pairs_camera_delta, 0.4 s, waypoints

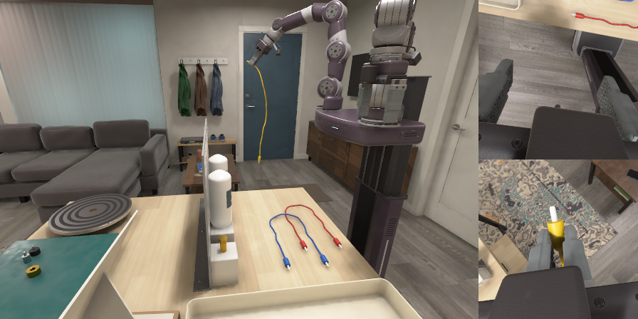R 77 -549 1313, -59 62 52, 43 -30 85, 15. L 343 -113 584, 1 95 33, -11 -32 94, 94. Base. Camera 540, -1 -95 -33

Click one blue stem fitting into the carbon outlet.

R: position x=+0 y=+0 z=+0 rotation rx=+0.0 ry=+0.0 rz=+0.1 grip=-15 | L: position x=+0 y=+0 z=+0 | base forward=+0 left=+0 turn_left=+0.0
